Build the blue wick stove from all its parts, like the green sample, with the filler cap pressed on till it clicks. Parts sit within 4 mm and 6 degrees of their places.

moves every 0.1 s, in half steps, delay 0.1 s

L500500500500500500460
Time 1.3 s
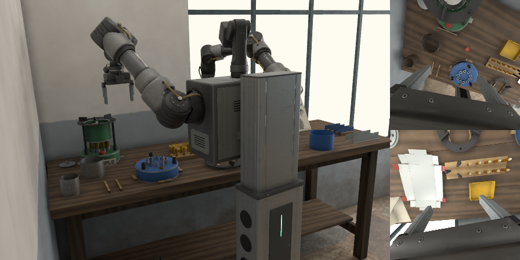C515 R521596703500600500415500448110e576514676 L418572633500600500586500552110e427500571

L502512504500504500460
L507532507500512500460
L511560513500522500460
L514586521500532500463
L516604527500538500500
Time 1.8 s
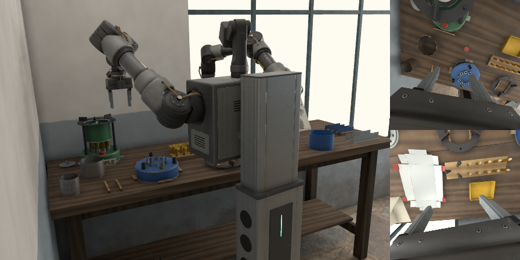C515 R521596703500600500415500448110e576514676 L419580635500600500590500543070e425503572

L519610529500540500500e483550536
L520612526500540500500e481560538
L520610526502540500500e481568540
L518612527502540500500e484574542
L519612529502542500500e488580543
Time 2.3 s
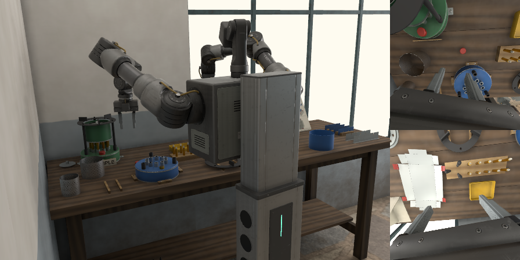C515 R521596704500600500415500448110e576514676 L424610643500600500600500506048e420521583

L519610529500542500500e494582545
L520612526500542500500e498586544
L518610525500538500500e501584540
L516606521502532500500e507578538
L509586515502522500500
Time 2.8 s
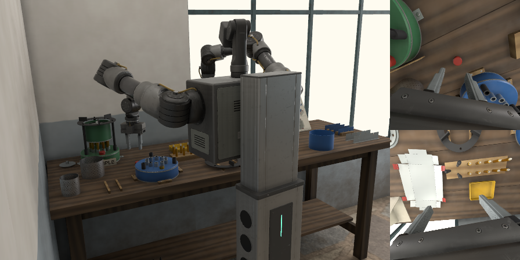C515 R521596704500600500415500448110e576514676 L428635649500600499597499475048e419537592

L507562507
L500536502500504502500
hold
L500502500
hold
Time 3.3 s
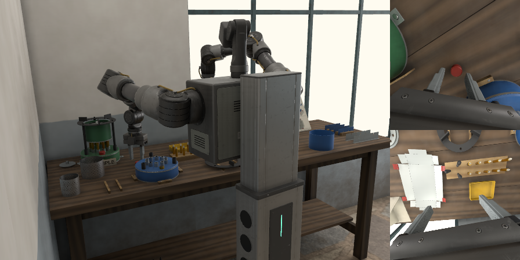C515 R521596704500600500415500448110e576514676 L429647650500600499595500468048e421547597

hold
L504510500
L506522497
L506528497
L502524500
L502514500502500500500
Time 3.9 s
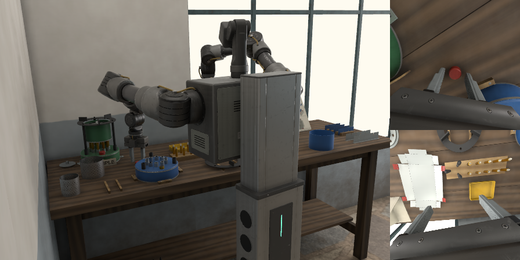C515 R521596704500600500415500448110e576514676 L430651650500600499595500468048e421550598

hold
hold
L500500500500500500460
L500500500500500500460
L500500500500500500460
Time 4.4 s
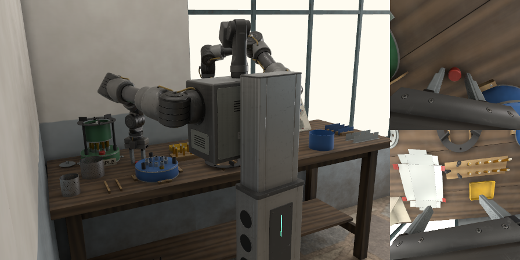C515 R521596704500600500415500448110e576514676 L430652650500600500595500468048e421551597

L500500500500500500460
L500500500500500500471
hold
L500496498
L500480498
L504460500
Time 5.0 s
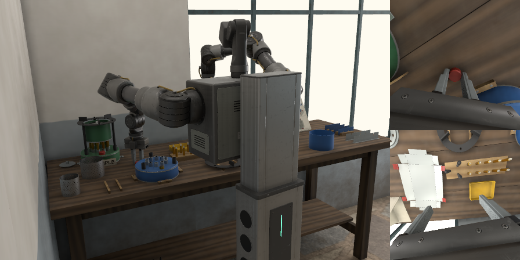C515 R521596704500600500415500448110e576514676 L430652650500600500595500468029e421551597

L516434501
L530418499e510442495
L554416499e518436498
L576428497498502498500
L594444498498504498500
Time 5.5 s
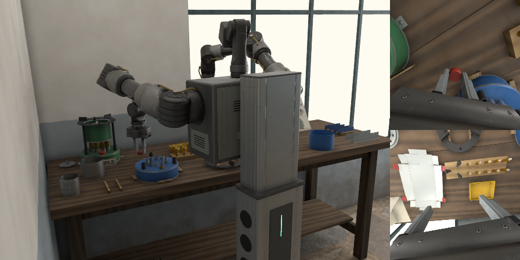C515 R521596704500600500415500448110e576514676 L436636650500600501595501468029e422540596

L602456499
L604464497500504500500
L602464497e546472526
L600466497500504500500e548472526
L590472498e546480524
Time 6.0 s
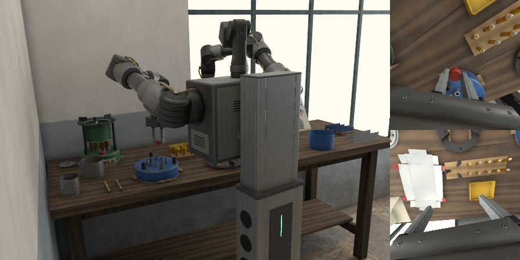C515 R521596704500600500415500448110e576514676 L462624649500600500594500465029e433530602

L564490498e532494519
L536508499e517504513
L512514499
hold
hold
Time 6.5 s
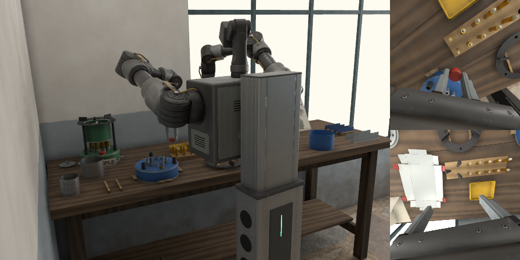C515 R521596704500600500415500448110e576514676 L474623649500600500593500464029e438530605

hold
L500500500500502500500 B500500501
L500500500 B496500509
B490500523
R498498496 B483499541
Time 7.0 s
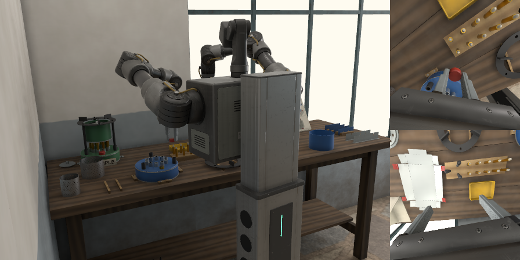C515 R520596703500600500415500448110e576514676 L474623649500600500593500464029e438530604

L497496492 B477499555
R495496492 L495498492502498500500 B472498566
B469498570
R500498498 B469498571
B472498565
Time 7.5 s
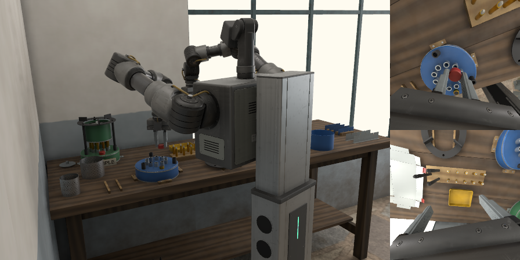C515 R496596684500600500427500432110e557515669 L462623621500600500599500484029e436530570

B476499557
B481499544
R500502504 L500500504 B487499529
R502502504 B494500514
R505502506 L503500506
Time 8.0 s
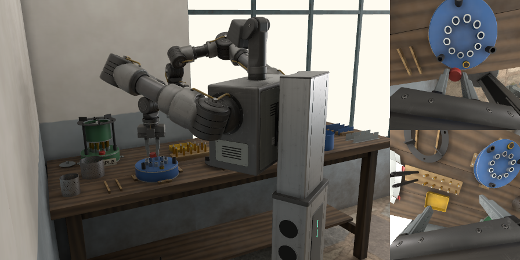C515 R479596662500600500441500419110e541514658 L457623593500600501600500503029e441530539

hold
hold
hold
R500498496
hold
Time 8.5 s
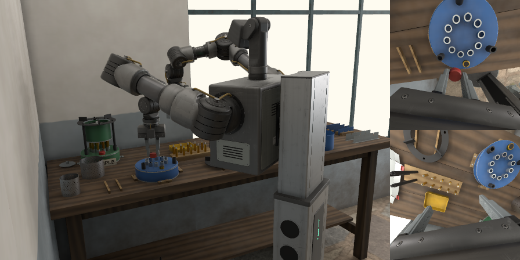C515 R480596662500600500441500419110e541514658 L457623594500600500600500503029e441530539

hold
hold
L515508507
L527518512
L540536517500502500500
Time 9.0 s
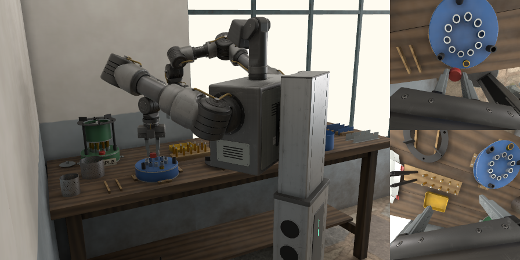C515 R479596662500600500441500419110e541514658 L458624594500600500600500503029e441531539

L540548519
L529548514
L512536505
L502518500500500500500
hold
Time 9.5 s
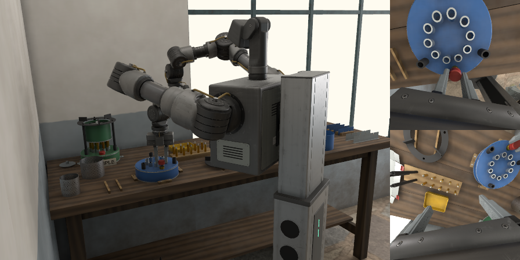C515 R480596662500600500441500419110e541514658 L465634597500600500600500502029e444538546

L500500500
hold
hold
L500502500
L500506500
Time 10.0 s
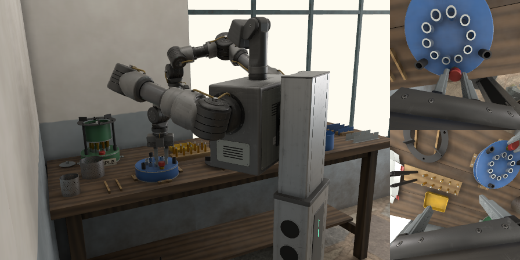C515 R479596662500600500441500419110e541514658 L465634597500600500600500502029e444539546

L500508500
L500508502
L500510500
L500510500
L500514500
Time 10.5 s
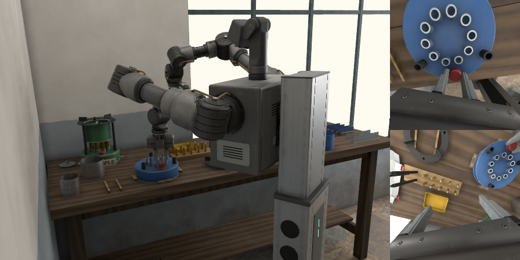C515 R480596662500600500441500419110e541514658 L465636598500600500600500502029e444540547

L500512500
L500510500
L500508500
L500512500
L500514500
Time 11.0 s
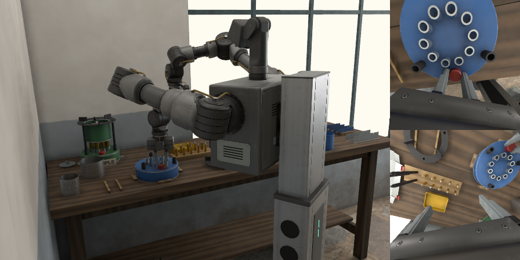C515 R480596662500600500441500419110e541514658 L465638598500600500600500502029e444541547

L500518500
L500520500
L498502502500500500500
L500500500
hold
hold
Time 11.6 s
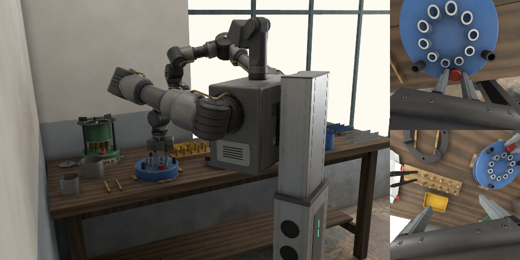C515 R479596662500600500441500419110e541515658 L465638598500600500600500502029e444542547

hold
hold
L502498500500500498500
hold
L502496500
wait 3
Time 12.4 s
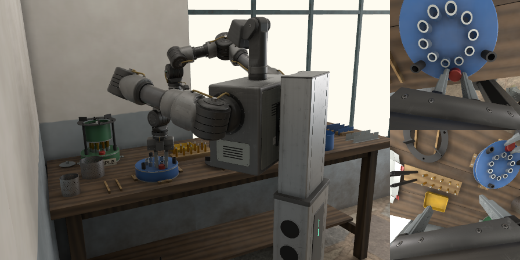C515 R479596662500600500441500419110e541514658 L465638598500600500600500502029e443542547

L500502500
L500504500500500500512
hold
hold
hold
hold
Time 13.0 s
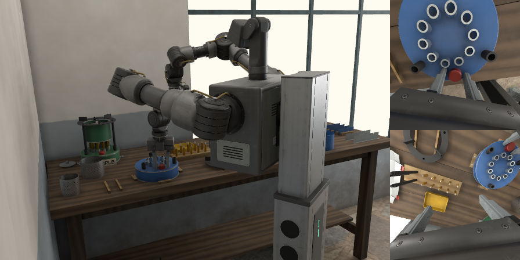C515 R479596662500600500441500419110e541514658 L465639598500600500600500502041e444542547

hold
R498516496500496500460 L502480498
R495538494500492500460 L500454498
R493564493500488500460 L495422492
R493582491500488500460 L490404483
R493596491500488500460 L483394467e494422448
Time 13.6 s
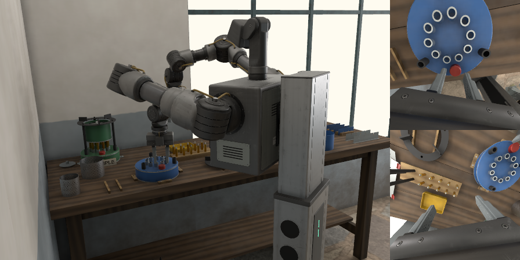C515 R478605661500600500446500416080e538521661 L465628597500600500600500502041e443533543

R495602492500490500460e482570524 L478398452e488422435
R497598494500494500467 L468410432e481434421
R498588496500496500500 L461424419e480436407
R498564498 L456438409e485436399
R500540498 L454444404e487444393
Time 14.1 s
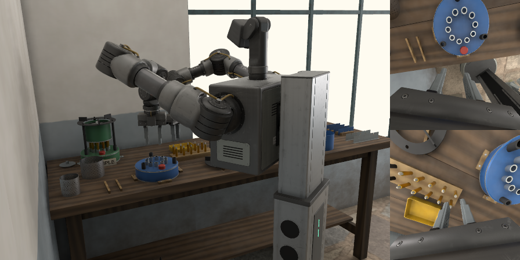C515 R477628660501600500452500412026e534536664 L457605582500600500600500502041e439516522

R500518498500500502500 L453446402
R500506500 L454448404
L452448404e501464390
L451448402e513458391
L454448404e517464394
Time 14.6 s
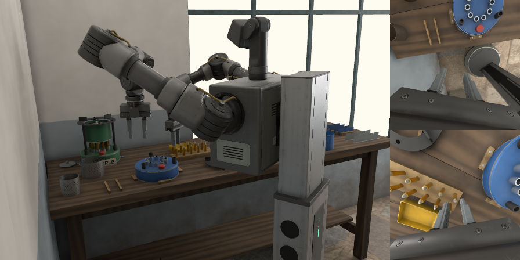C515 R477632659500600500452500412026e534537665 L447594560500600501600500502041e437508500

L456448403e517476398
R502500500 L454448404e528472403
L452448404e534474407
L454450408e531482417
L459456415498500500500
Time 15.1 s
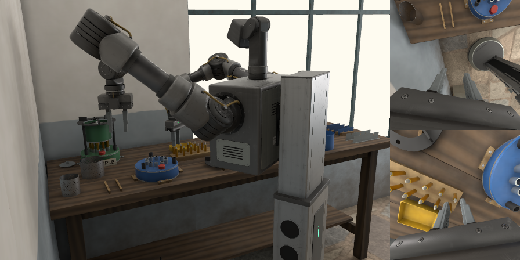C515 R477632659500600500452500412026e534537665 L434579534500600501600500502041e445500470

L469478438
L481500462
L491510485
hold
hold
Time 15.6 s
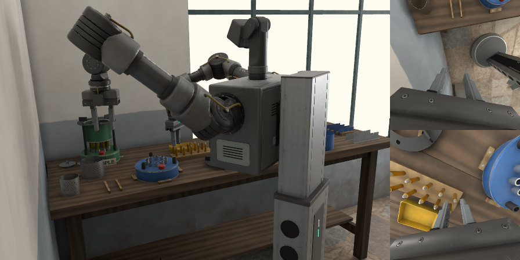C515 R477632659500600500452500412026e534537665 L429576522500600500600500502041e446502462

hold
hold
R500520500
R500540500e495536506
R500550500e495552510
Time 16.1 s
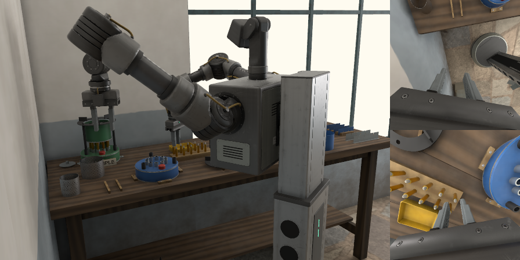C515 R477633659500600500452500412026e534538665 L429576522500600500600500502041e446502463

R500540500
R500524500
hold
hold
R500500500500500500474
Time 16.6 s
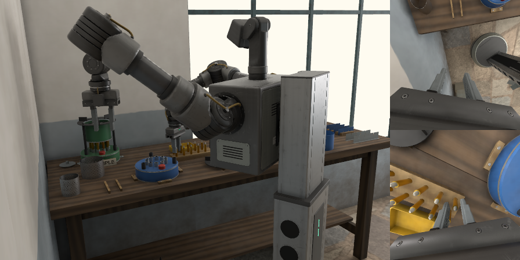C515 R477641659500600500452500412026e533546666 L429576522500600500600500502041e446502463

hold
hold
hold
hold
hold
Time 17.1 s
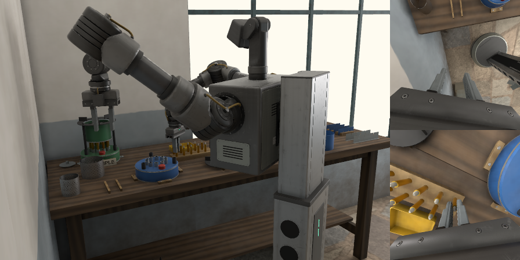C515 R477641659500600500452500412011e533546666 L429576522500600500600500502041e446502463

R500496500
R500480500
R500458498
R495432488500496500500
R486416473500492500500
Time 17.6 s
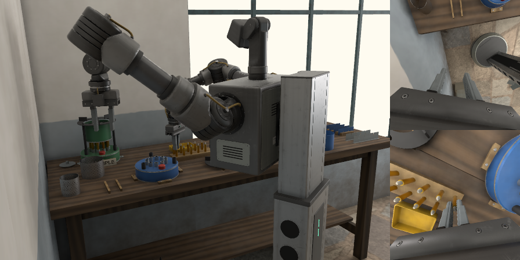C515 R477636659500600500452500412010e533544666 L429576523500600500600500502041e446502463

R467426447500482500500
R453448424500472498500e453464446
R444470408500466498500e440474433
R439478403500464500500e440480429
R440482405500466502500e441486427
